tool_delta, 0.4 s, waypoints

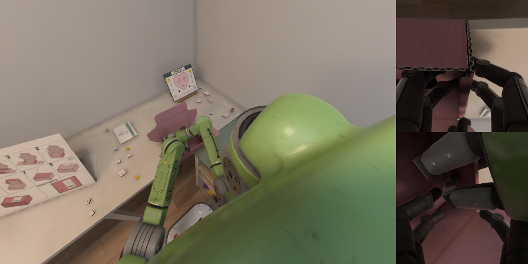R -162 666 383, -75 66 -7, -62 -73 -27, 55, tips 19 -35 146, 18 36 147, -18 34 147, -18 -34 146. L -165 704 335, -26 91 32, -80 -2 -60, 5, tips 18 11 144, 18 -9 142, -18 -9 143, -18 11 145. Base. Head -41 54. Camera 736, 0 82 58, 100 0 0

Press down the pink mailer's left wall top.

R500496503499501499501t500500500i500501500m500501500r500500500 L498498503500500500495t500491496i500508497m500516492r500481490 B500500500
